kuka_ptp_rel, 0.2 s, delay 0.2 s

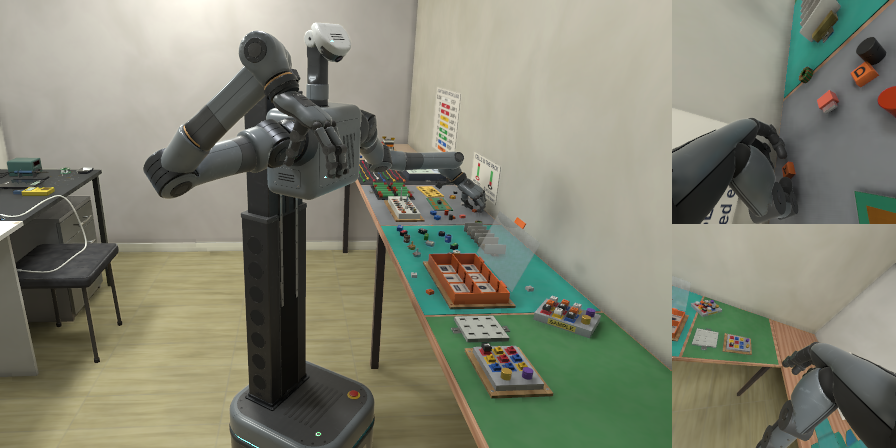R joints -30 76 76 128 98 -99 20, 352 -458 434, 0 0 -100, 100 0 0, 96, tips 17 -13 122, 29 106 123, 6 107 125, -18 107 121. L joints -16 53 38 64 86 -55 -85, 331 788 8, 19 36 -91, -95 31 -8, 14, tips 17 -25 108, 26 -68 109, 6 -44 74, -13 -40 66. Torso joints 681. Base. Camera 868 -1219 644, -49 80 -34, 85 53 2

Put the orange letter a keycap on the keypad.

R: PTP_REL {A1 0.01, A2 0.09, A3 -0.01, A4 0.02, A5 0.01, A6 0.01, A7 0.09}
L: PTP_REL {A1 0.18, A2 -0.02, A3 -0.10, A4 -0.27, A5 0.01, A6 0.03, A7 -0.18}
L: GRIP(13.8)
